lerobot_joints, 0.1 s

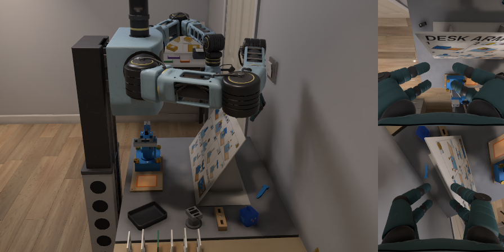R joints 90 34 -82 111 -86 98 103, 408 -79 1108, -2 0 -100, -90 44 2, 35, tips 19 -26 131, 19 25 131, -19 26 131, -19 -26 131. L joints 108 67 -106 140 -85 85 -19, 325 199 1069, 0 0 -100, 0 -100 0, 34, tips 18 25 109, 19 -25 110, -19 -25 110, -19 25 109. Torso joints 793. Base. Camera 134 -1141 1572, 7 90 -43, 100 -7 2
{"right_j1.pos": 90.3, "right_j2.pos": 34.1, "right_j3.pos": -81.6, "right_j4.pos": 110.7, "right_j5.pos": -85.8, "right_j6.pos": 98.0, "right_j7.pos": 103.4, "right_grip.pos": 32, "right_thumb_x.pos": 18.7, "right_thumb_y.pos": -26.0, "right_thumb_z.pos": 131.4, "right_index_x.pos": 18.6, "right_index_y.pos": 25.5, "right_index_z.pos": 130.8, "right_middle_x.pos": -18.6, "right_middle_y.pos": 25.6, "right_middle_z.pos": 130.9, "right_ring_x.pos": -18.6, "right_ring_y.pos": -25.7, "right_ring_z.pos": 130.7, "left_j1.pos": 107.9, "left_j2.pos": 67.1, "left_j3.pos": -106.0, "left_j4.pos": 139.7, "left_j5.pos": -85.1, "left_j6.pos": 85.0, "left_j7.pos": -18.7, "left_grip.pos": 30, "left_thumb_x.pos": 18.4, "left_thumb_y.pos": 25.2, "left_thumb_z.pos": 109.5, "left_index_x.pos": 18.6, "left_index_y.pos": -25.0, "left_index_z.pos": 109.6, "left_middle_x.pos": -18.6, "left_middle_y.pos": -24.9, "left_middle_z.pos": 109.5, "left_ring_x.pos": -18.6, "left_ring_y.pos": 25.0, "left_ring_z.pos": 109.4, "t1.pos": 792.6, "forward.pos": 0.0, "left.pos": 0.0, "turn_left.pos": 0.0}

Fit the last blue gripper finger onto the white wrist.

{"right_j1.pos": 90.6, "right_j2.pos": 35.8, "right_j3.pos": -82.0, "right_j4.pos": 101.4, "right_j5.pos": -88.1, "right_j6.pos": 98.1, "right_j7.pos": 102.4, "right_grip.pos": 31, "right_thumb_x.pos": 18.7, "right_thumb_y.pos": -26.0, "right_thumb_z.pos": 131.4, "right_index_x.pos": 18.6, "right_index_y.pos": 25.6, "right_index_z.pos": 131.2, "right_middle_x.pos": -18.6, "right_middle_y.pos": 25.7, "right_middle_z.pos": 130.9, "right_ring_x.pos": -18.6, "right_ring_y.pos": -25.8, "right_ring_z.pos": 130.7, "left_j1.pos": 107.9, "left_j2.pos": 67.1, "left_j3.pos": -106.0, "left_j4.pos": 139.7, "left_j5.pos": -85.1, "left_j6.pos": 85.1, "left_j7.pos": -18.7, "left_grip.pos": 31, "left_thumb_x.pos": 18.4, "left_thumb_y.pos": 25.0, "left_thumb_z.pos": 109.0, "left_index_x.pos": 18.6, "left_index_y.pos": -25.2, "left_index_z.pos": 109.3, "left_middle_x.pos": -18.6, "left_middle_y.pos": -24.3, "left_middle_z.pos": 109.2, "left_ring_x.pos": -18.6, "left_ring_y.pos": 25.1, "left_ring_z.pos": 109.1, "t1.pos": 792.6, "forward.pos": -0.1, "left.pos": 0.0, "turn_left.pos": 0.0}
